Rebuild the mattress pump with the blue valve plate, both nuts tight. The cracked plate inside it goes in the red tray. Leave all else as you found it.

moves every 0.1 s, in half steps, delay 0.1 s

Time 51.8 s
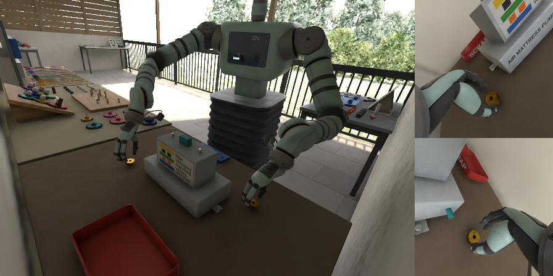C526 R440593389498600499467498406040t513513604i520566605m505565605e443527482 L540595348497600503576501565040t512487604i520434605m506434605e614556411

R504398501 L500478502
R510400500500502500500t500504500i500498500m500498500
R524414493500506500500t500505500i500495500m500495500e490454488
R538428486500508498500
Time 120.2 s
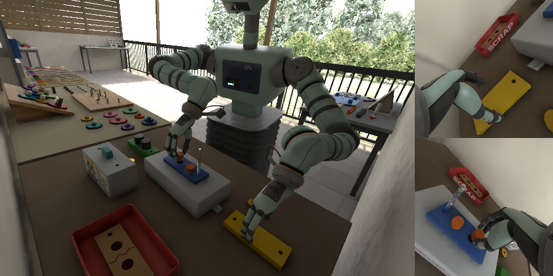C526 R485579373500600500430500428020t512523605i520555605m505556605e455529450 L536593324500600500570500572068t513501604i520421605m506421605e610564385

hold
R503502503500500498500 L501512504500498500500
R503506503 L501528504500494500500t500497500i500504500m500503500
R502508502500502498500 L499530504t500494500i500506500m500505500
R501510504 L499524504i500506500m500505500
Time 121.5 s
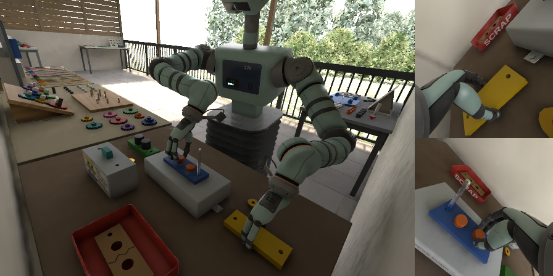C526 R486582373501600500430501429020t512523605i520555605m505556605e456531449 L536601324500600500568500573051t513494604i520430605m505430606e609567387

R499498504 Lt501482498i500509499m500507498
R499504504 Lt501482498m500508498
R500510502t501512496i499495498m500492497 Li499510499m500509498
R500506502t500504499i500498499m500497499
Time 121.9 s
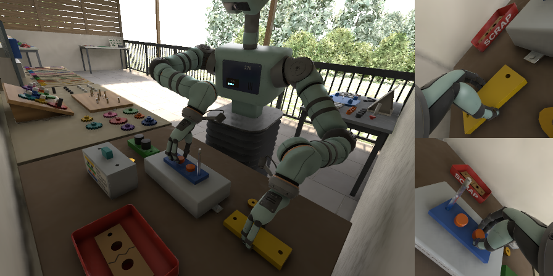C526 R486583373501600500430501429020t512523605i520555605m505556605e456531450 L536601324500600500568500573049t513492605i520431605m506430605e609567387

Rt500499500i500501500m500501500
Rt500499500i500502500m500502500
Rt500499500i500502500m500502500
Rt500498500i500502500m500502500
Rt500497500i500503500m500503500
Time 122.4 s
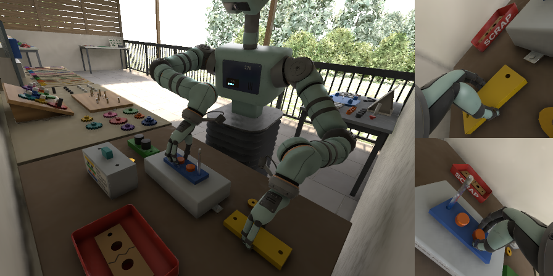C526 R486584373501600500430501429025t512521605i520557605m505558605e456532449 L536601324500600500568500573049t513492605i520431605m506431605e609567387

Rt500495499i500504500m500504500
Rt500497499m500502500
Rt500499500
Rt500497500i500503500m500502500
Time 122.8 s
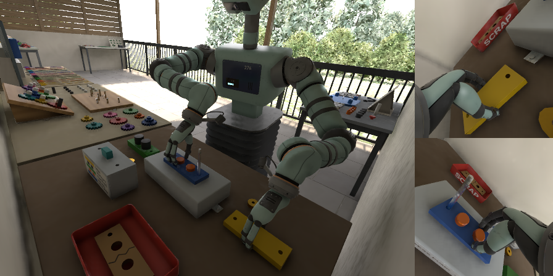C526 R486584373501600500430501429032t512517604i520561605m505562605e456532450 L536601324500600500568500573049t513492605i520431605m506431605e609567387

hold
Rm500502500
hold
R501494504t501500500
R501476504
R499456504t500497500i500503500m500503500
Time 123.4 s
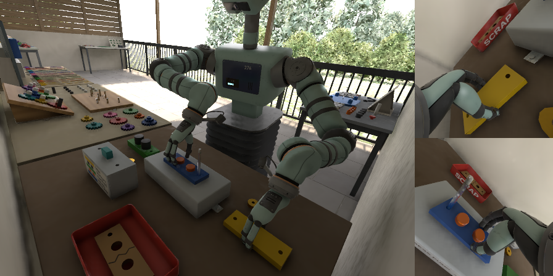C526 R486583373501600500430501429037t512514604i520564605m505564605e456532450 L536601324500600500568500573049t513492605i520431605m506431605e609567387

R494454507t500492500i500509500m500509500
R489464512t500486500i500514500m500514500
R476480525t500487500i500513500m500513500
R462494541
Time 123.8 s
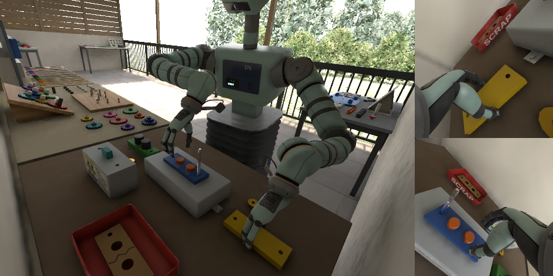C526 R484575375501600500430501429057t513505605i520575605m506574605e454527450 L536601324500600500568500573049t513492605i520431605m506431605e609567387

R445500556
R432502567
R429504574
R429504574e437494572
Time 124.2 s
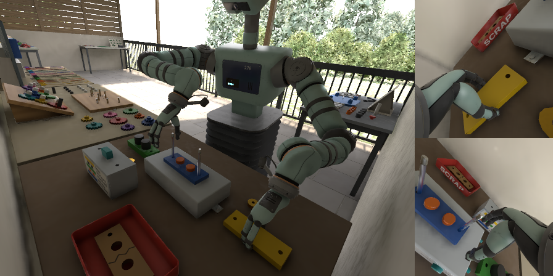C526 R472576387501600499430500429068t512499604i520580605m506580605e441527460 L536601324500600500568500573049t513492605i520431605m506431605e609567387

R427504574502500502500
R427504574
R427502572
R432504569
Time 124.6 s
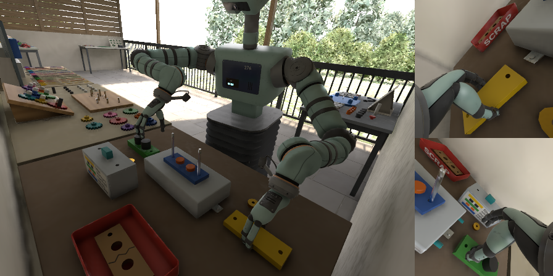C526 R456577403500600500430500429068t512499604i520580605m506580605e428526478 L536601324500600500568500573049t513492605i520431605m506431605e609567387

R445508556
R460512541
R478520524
R492524510
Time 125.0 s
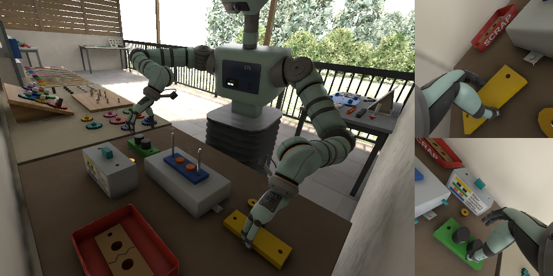C526 R445580414500600500430500429068t512499604i520580605m506580605e422526494 L536600324500600500568500573049t513492605i520431605m506431605e609567387

R497516505
L502496502
hold
hold
Li500509499m499508499
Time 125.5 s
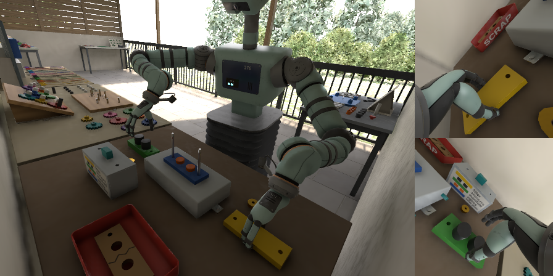C526 R444583415500600500430500429068t512499604i520580605m506580605e421528495 L536600324500600500568500573049t513492605i520431605m506431605e609567387

hold
hold
hold
R502498500
hold
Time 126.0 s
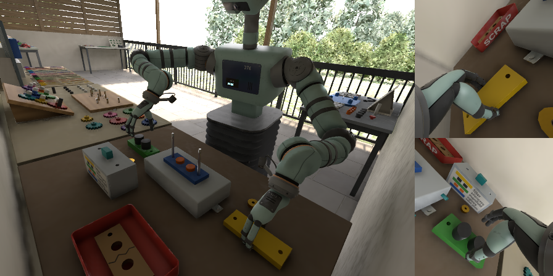C526 R444583414500600500430500429068t512499604i520580605m506580605e421528495 L536601324500600500568500573049t513492605i520431605m505430605e609567387

hold
hold
R500516500500498500500
R500536498500496502500
R500552498
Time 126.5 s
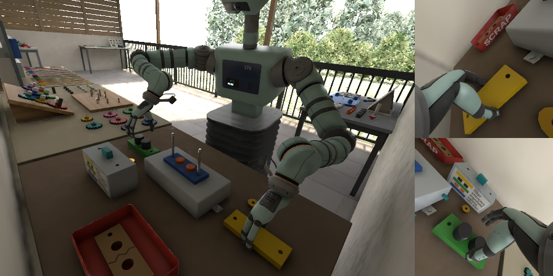C526 R444585414500600500430500428068t512499604i520580605m506580605e422529495 L536600324500600500568500573049t513492605i520431605m505430605e609567387

R500558502t500504500i500495500m500497500
R502548502t500506500i500493500m500495500
R502530502i500493500m500495500
R502514502t500506500i500493500m500495500
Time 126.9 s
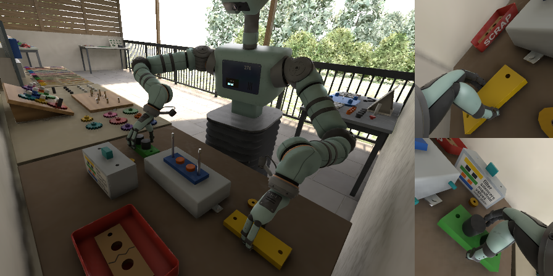C526 R444597414500600500431500428062t512502604i520576605m506577605e423536494 L536601324500600500568500573049t513492605i520431605m505430605e609567387

Rt500505500i500493500m500495500
Rt500505500i500494500m500495500
Rt501500500i499500500m500495500
Rm500495500
